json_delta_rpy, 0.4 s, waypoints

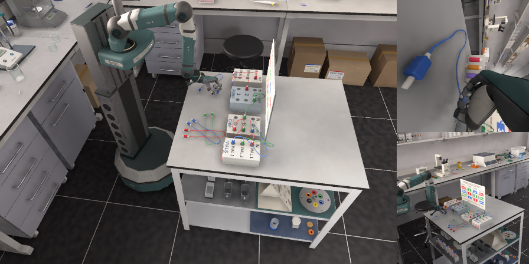R 540 179 22, 67 -27 -69, 42 91 5, 1, tips 17 34 107, 19 56 108, 7 43 67. Base. Camera 1009 -1028 1173, -30 58 -76, 91 41 -5

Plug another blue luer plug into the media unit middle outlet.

{"arm": {"position": {"x": 7.9, "y": 7.0, "z": 36.9}, "rotation": {"roll": 13.1, "pitch": 5.2, "yaw": -8.8}, "thumb": {"thumb_x": 1.9, "thumb_y": 16.9, "thumb_z": -9.4}, "index": {"index_x": 2.4, "index_y": -15.5, "index_z": -10.3}, "middle": {"middle_x": 0.0, "middle_y": 1.0, "middle_z": -3.6}}, "base": {"forward": -0.1, "left": 0.0, "turn_left": 0.0}}
